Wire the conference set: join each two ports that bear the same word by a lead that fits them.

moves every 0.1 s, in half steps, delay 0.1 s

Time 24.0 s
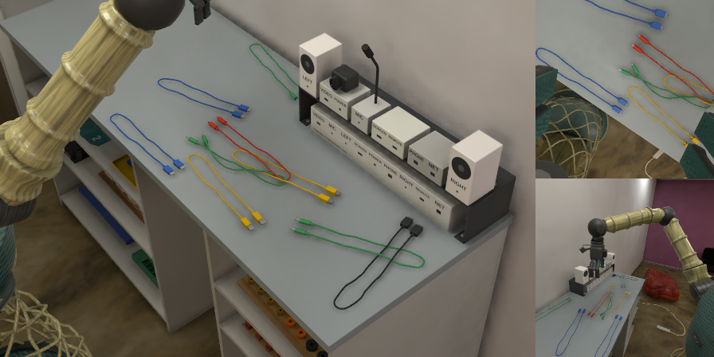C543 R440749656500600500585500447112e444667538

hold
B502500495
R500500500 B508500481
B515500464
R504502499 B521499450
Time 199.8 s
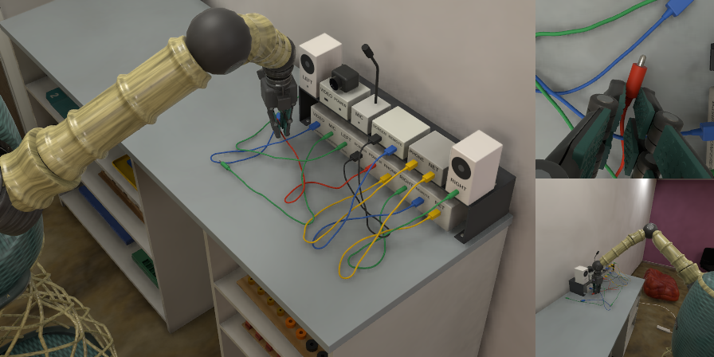C543 R495822638500600504598500519011e469692542

R518430450496570503500
R536432445496568503500
R549438443494568503500
R564446445494566503500e480472477
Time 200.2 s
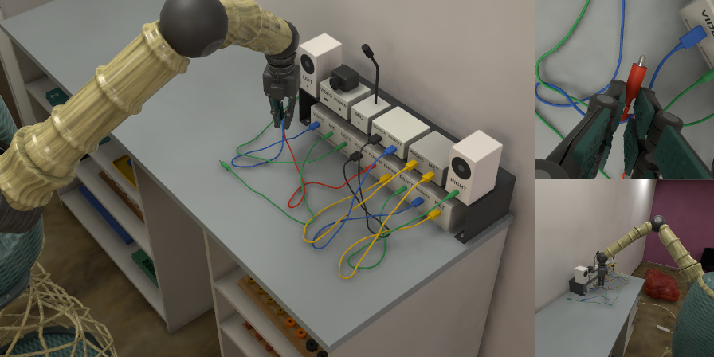C543 R499807627500600502595500467011e460679535

R571458454496562501500e489486484
R571482474498552500500
R564506496498542500500
R546518511498528500500
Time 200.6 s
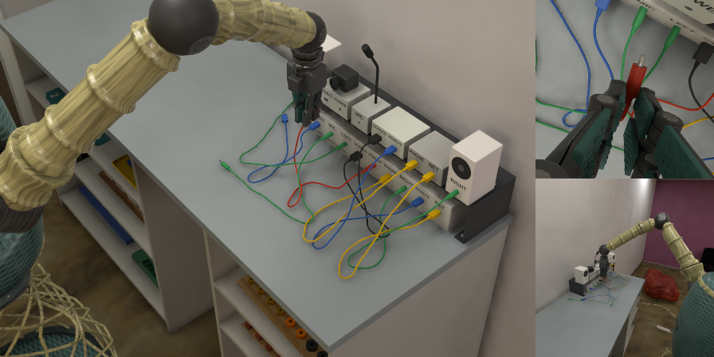C543 R513798617499600500570501429011e458676532

R527518516498514500500
R511510508
hold
hold
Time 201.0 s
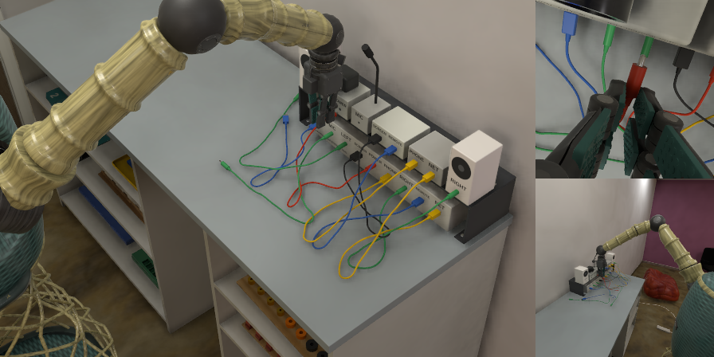C543 R520801619498600499559500420011e460680538

hold
hold
R497498507498500502500
R498498512497500505500
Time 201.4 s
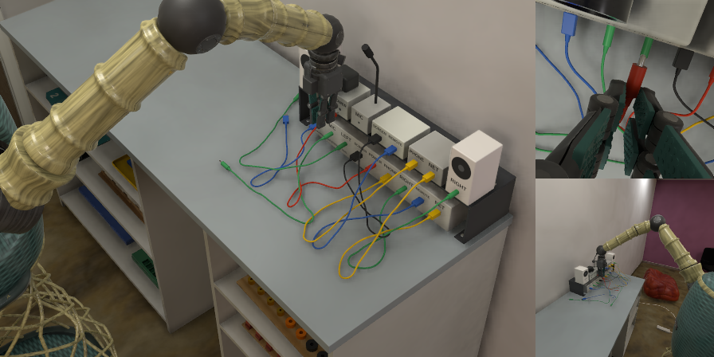C543 R520801619498600499560500420011e460680538

R501500516497500505500
R502500514
R504498510
R505496505
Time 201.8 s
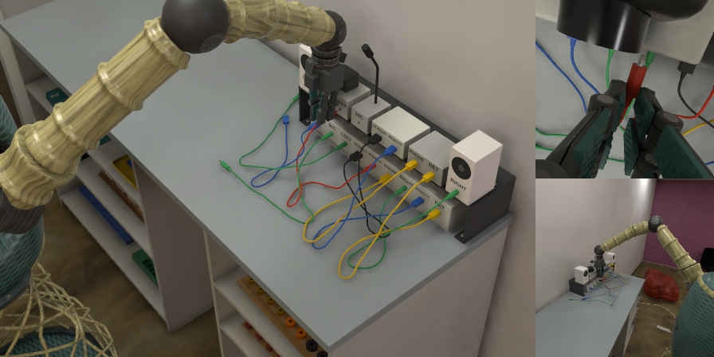C543 R521801622495600497560500420011e461681541

R505498507
R507500507
hold
R502500502
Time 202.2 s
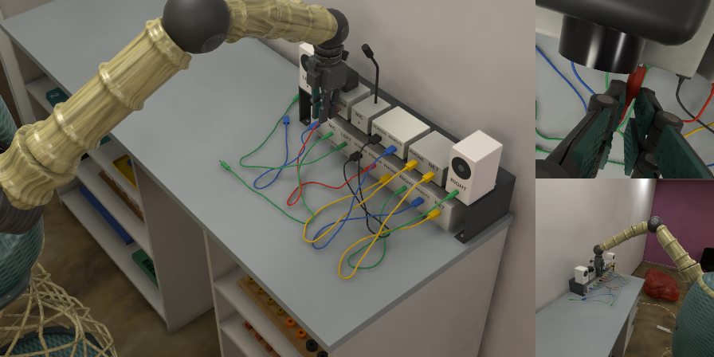C543 R522801623495600497560500420011e462682542

hold
hold
R507500505
R512500510
